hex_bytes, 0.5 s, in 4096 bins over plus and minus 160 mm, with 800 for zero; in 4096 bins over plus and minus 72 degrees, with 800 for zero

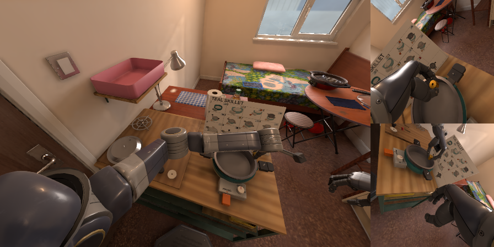R 566 495 142, 0 100 0, -54 0 84, 34, tips 15 22 124, 24 71 125, 6 71 125, -10 40 66, -21 39 60. L 338 515 323, 0 100 0, -60 -1 -80, 17, tips 15 -29 124, 24 -61 125, 5 -61 125, -10 -42 56, -22 -42 51. Base. Camera 674, 0 69 72, 100 0 0

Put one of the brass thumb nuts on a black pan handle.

800800800800800800A5F800800800800800800800800800800800800800800800A046F19A57FC80780CFA2800800800800800800800800800800800800800800800800800800
